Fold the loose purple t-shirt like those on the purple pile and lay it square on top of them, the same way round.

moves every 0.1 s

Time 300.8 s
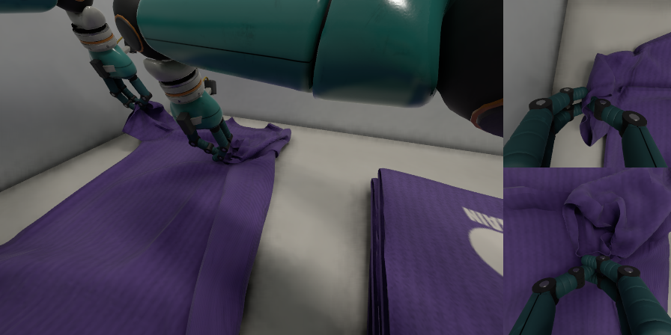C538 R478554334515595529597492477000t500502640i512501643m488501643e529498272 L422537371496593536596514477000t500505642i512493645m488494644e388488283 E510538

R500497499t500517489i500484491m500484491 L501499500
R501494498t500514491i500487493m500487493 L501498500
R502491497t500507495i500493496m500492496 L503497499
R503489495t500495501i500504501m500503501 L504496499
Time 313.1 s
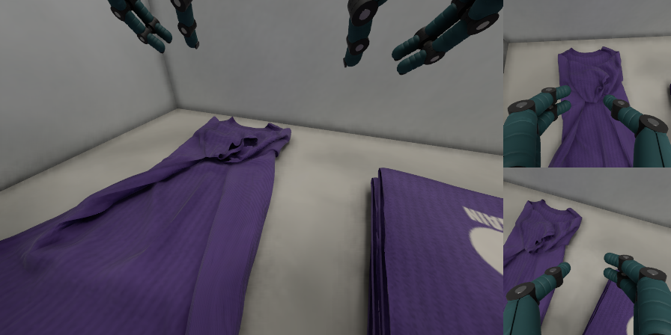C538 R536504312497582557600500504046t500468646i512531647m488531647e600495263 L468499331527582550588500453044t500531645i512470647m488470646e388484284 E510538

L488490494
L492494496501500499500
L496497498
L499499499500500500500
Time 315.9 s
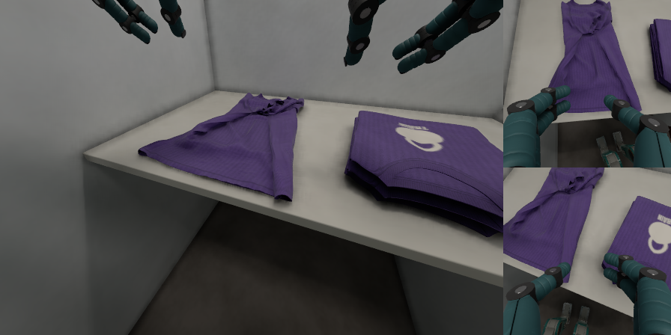C538 R540507312498582557600500504046t500468646i512531647m488531647e603497261 L469499329527582551588500453046t500532645i512469647m488469646e387484282 E510538

hold
hold
hold
hold
Le506513502
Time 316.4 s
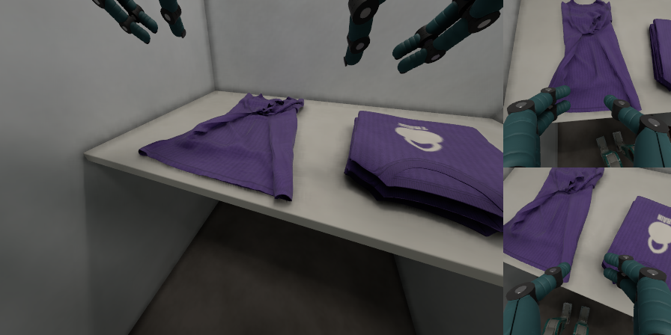C537 R539503308498582557600500502046t500468646i512531647m488531647e602494256 L469496326528582550587500451046t500532645i512469647m488469646e387481280 E510538

Le513526503
L500501500e518530503
L500500500e520529503
Le522529502
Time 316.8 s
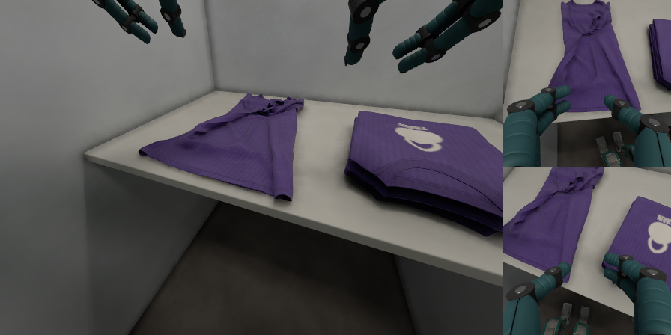C537 R539503308498582557600500502046t500468646i512531647m488531647e602494256 L469496326528581551587500451046t500532645i512469647m488469646e394493281 E510538

L500502499e521526502
Le514515501
hold
L499499500500500500500
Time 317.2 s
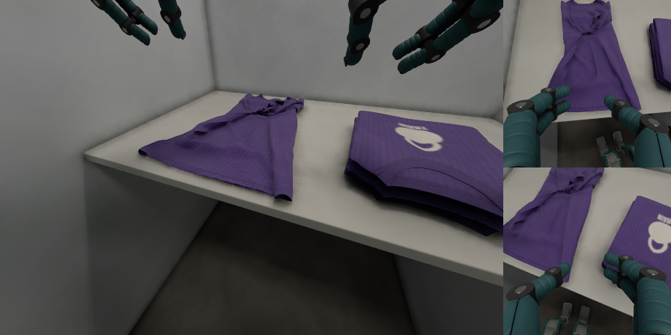C537 R539503308498582557600500502046t500468646i512531647m488531647e602493256 L469496326528581551587500451046t500532645i512469647m488469646e399500282 E510538

hold
hold
R499501501 L498502502
R497503501499501500500 L496504503499499501500e492494498
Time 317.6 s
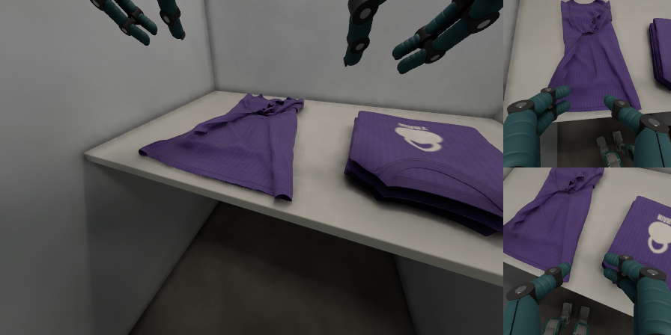C537 R539503308498582557600500502046t500468646i512531647m488531647e602494256 L468496326528582550587500451046t500532645i512469647m488469646e399500281 E510538

R494505501498501500500 L493507505498499501500e485489496
R492506502498501500500i500499500 L490509506498499501500e482488494
R491509503498502500500 L487512507498499501500e481489492
R490509503497503500500 L486513508498499501500e481489491
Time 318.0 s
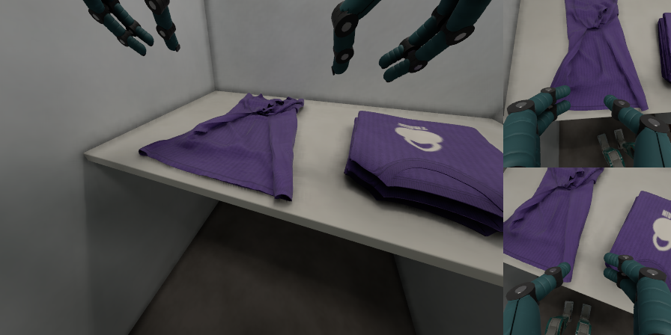C537 R536506309500584555600500500046t500468646i512531647m488531647e598495259 L464500329526584548588500453046t500532645i512469647m488469646e392495279 E510538

R489509503497502500500 L486514509498498501500e486493492
R489509503498502500500t500501500m500499500 L486514509497498501500t500499500i500501500e491499493
R490510503498502500500 L486514509497499501500m500501500e494503493
R490510502497502500500 L486513508498499501500
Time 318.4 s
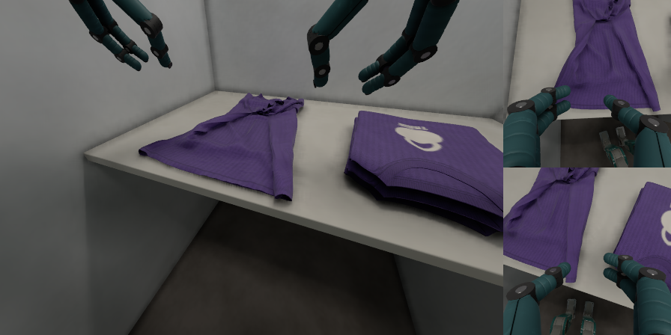C537 R532510310502586551600500497045t500469646i512531647m488530647e594496261 L458506333524586545589499455045t500532645i512470647m488469646e387494276 E510538

R489509502497503500500 L486514508498498502500
R489510503497503500500 L486514508497498502500
R490510503497502500500 L485514509497498501500
R490509503497502501500 L485514509498499501500
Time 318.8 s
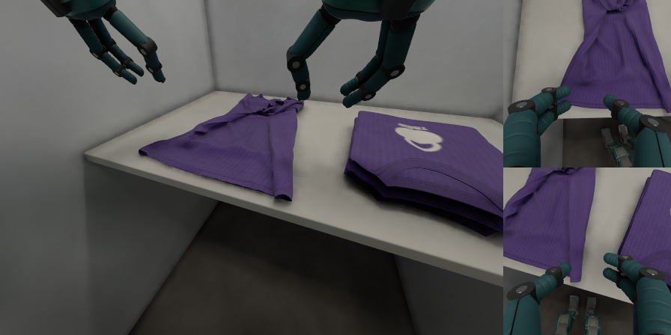C537 R527515311503588547600500493044t500469646i512531647m488530647e588498263 L452513337520588542590500457044t500531645i512470647m488470646e385495273 E510538

R489509503497502501500 L486514508498499501500
R489510503498502500500t500501500i500499500 L486514508497498502500t500499500
R490509502498502500500 L488512508t500496499i500503499m500503499
R492507502498502500500 L490510507498499501500t500499500i500501500m500500501
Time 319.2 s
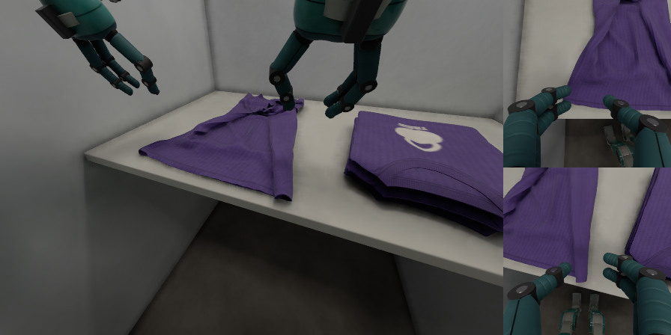C537 R523519312504590544599500490043t500470646i512530647m488530647e583499265 L446518341518590540591500459043t500530645i512470646m488470646e384496272 E510538

R494505502 L492508504m500500501
R496504501499501500500 L494505503
L497503502
hold
